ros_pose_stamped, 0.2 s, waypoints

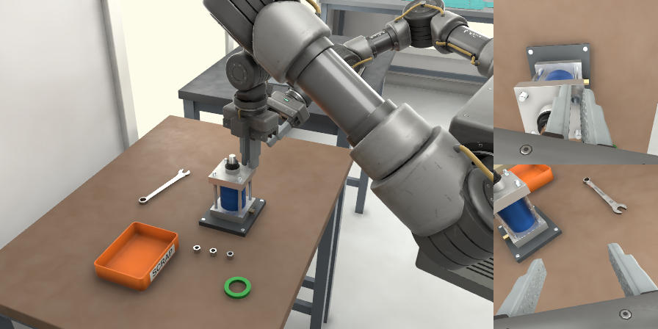R 616 -62 101, 22 83 -50, 97 -26 0, 70. L 529 93 133, 0 0 -100, -100 1 0, 12. Base. Camera -3 776 658, 53 -67 -53, -78 -62 0
right_pose: {position: {x: 0.6165, y: -0.0617, z: 0.1010}, orientation: {x: -0.687, y: -0.529, z: -0.395, w: 0.303}}
right_gripper: {position: 0.0700}
left_pose: {position: {x: 0.5293, y: 0.0933, z: 0.1328}, orientation: {x: 0.705, y: -0.710, z: 0.000, w: 0.000}}
left_gripper: {position: 0.0121}
base: {forward: 0.0000, left: 0.0000, turn_left: 0.000}

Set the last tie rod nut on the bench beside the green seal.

right_pose: {position: {x: 0.6163, y: -0.0617, z: 0.1008}, orientation: {x: -0.687, y: -0.529, z: -0.395, w: 0.303}}
left_pose: {position: {x: 0.5294, y: 0.0935, z: 0.1329}, orientation: {x: 0.815, y: -0.580, z: 0.000, w: 0.000}}
left_gripper: {position: 0.0000}
base: {forward: -0.0001, left: 0.0000, turn_left: 0.000}
